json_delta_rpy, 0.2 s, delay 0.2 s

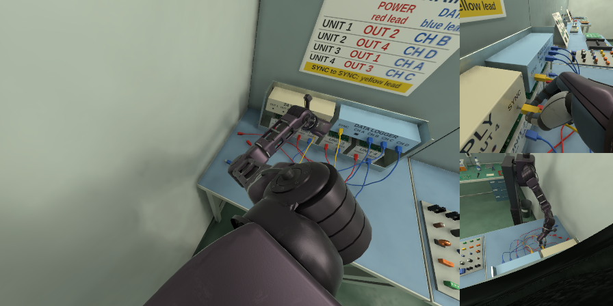R 176 -663 1032, 21 -65 -73, -95 -30 0, 2, tips 12 29 104, 14 51 105, 6 38 54, -8 35 48, -18 34 44. Base. Head -45 55. Camera 101 -53 1525, 41 -40 -82, -71 -71 0

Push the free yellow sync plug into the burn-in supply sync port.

{"arm": {"grip": 0.00, "thumb": {"thumb_x": 0.9, "thumb_y": 3.9, "thumb_z": -2.0}, "index": {"index_x": 0.8, "index_y": -2.4, "index_z": -1.3}, "ring": {"ring_x": 0.1, "ring_y": 1.0, "ring_z": -0.9}, "little": {"little_x": 0.0, "little_y": 1.0, "little_z": -0.9}}}
